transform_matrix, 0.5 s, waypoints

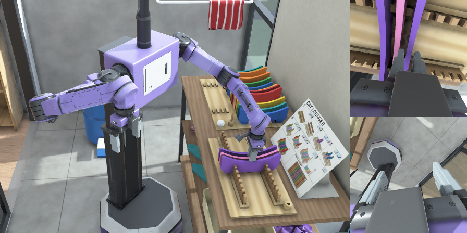R 329 -429 419, 0 0 -100, 0 -100 0, 94. L 604 102 121, -1 2 -100, 68 -73 -2, 20. Base. Camera 1026 -1141 1244, -46 67 -59, 81 59 4
right matrix: 1.000 0.001 0.002 0.329 0.001 -1.000 0.000 -0.429 0.002 0.000 -1.000 0.419; gripper: 0.094
left matrix: 0.735 0.678 -0.010 0.604 0.678 -0.735 0.017 0.102 0.005 -0.019 -1.000 0.121; gripper: 0.020
base: 0.000 0.000 0.000

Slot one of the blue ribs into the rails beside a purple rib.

right matrix: 1.000 0.000 0.003 0.329 0.000 -1.000 0.000 -0.428 0.003 0.000 -1.000 0.419
left matrix: 0.735 0.678 -0.010 0.548 0.678 -0.735 0.017 0.185 0.004 -0.019 -1.000 0.174
